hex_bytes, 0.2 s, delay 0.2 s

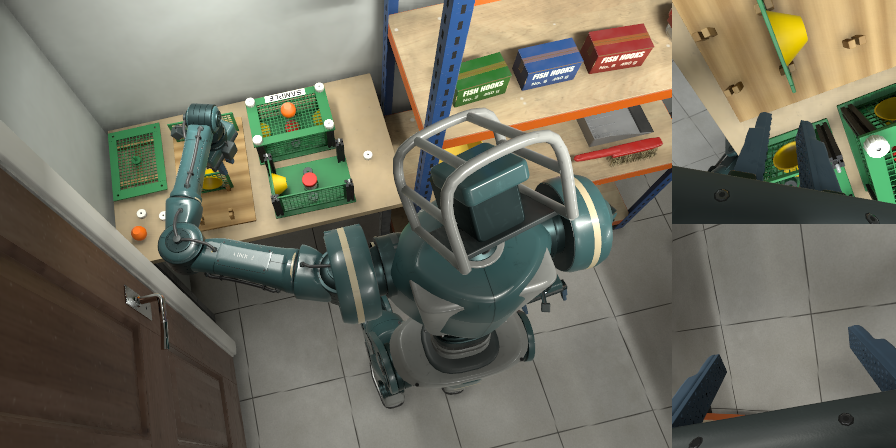R 545 1770 470, 31 92 -23, -93 24 -28, 110. L -339 1252 693, 1 100 0, 41 0 91, 24. Base. Camera 2205, -5 92 39, 100 5 0

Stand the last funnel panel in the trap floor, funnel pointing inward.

8008008008008008000009407F17C180B81D4F1C8F800800800
